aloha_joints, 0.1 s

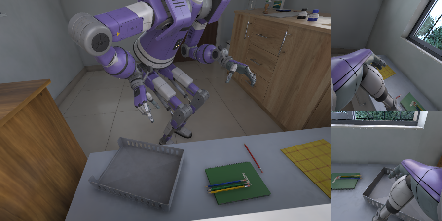R joints -19 92 -54 138 119 93 13, 181 -360 223, 50 21 -84, 49 -87 8, 68, tips 15 -10 124, 16 103 124, 6 44 75, -10 40 66. L joints 6 10 -17 137 7 -33 60, 408 28 278, 39 -79 -48, -91 -41 -6, 96, tips 15 12 123, 21 -106 124, 4 -106 125, -13 -107 122. Torso joints 196. Camera 617 -750 657, -55 59 -59, 76 65 -7
[0.107, 0.177, -0.288, 2.397, 0.124, -0.571, 1.052, 1.00, 0.015, 0.012, 0.123, 0.021, -0.106, 0.124, 0.004, -0.106, 0.125, -0.013, -0.107, 0.122, -0.334, 1.613, -0.937, 2.411, 2.072, 1.631, 0.221, 0.71, 0.015, -0.010, 0.124, 0.016, 0.103, 0.124, 0.006, 0.044, 0.075, -0.010, 0.040, 0.066, 0.196]

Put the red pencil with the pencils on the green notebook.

[0.087, 0.245, -0.204, 2.426, 0.164, -0.584, 1.097, 1.00, 0.015, 0.012, 0.123, 0.021, -0.106, 0.124, 0.004, -0.106, 0.125, -0.013, -0.107, 0.122, -0.287, 1.544, -0.884, 2.364, 1.952, 1.506, 0.160, 0.52, 0.015, 0.004, 0.124, 0.015, 0.088, 0.122, 0.006, 0.044, 0.075, -0.010, 0.040, 0.066, 0.196]
